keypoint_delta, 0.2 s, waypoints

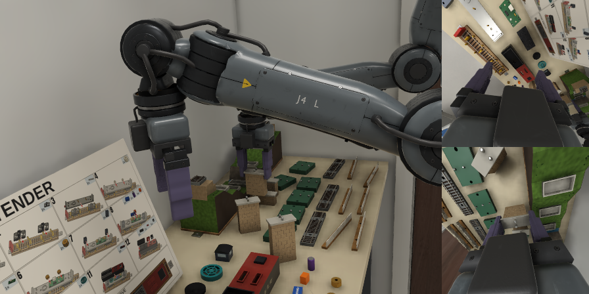R 50 411 1033, -1 100 0, -90 -1 44, 55. L -91 252 570, 0 100 0, -31 0 95, 94. Base. Camera 516, -3 31 95, 100 9 0

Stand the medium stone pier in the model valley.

R496479536493499505512501494 L500500500 B500500500
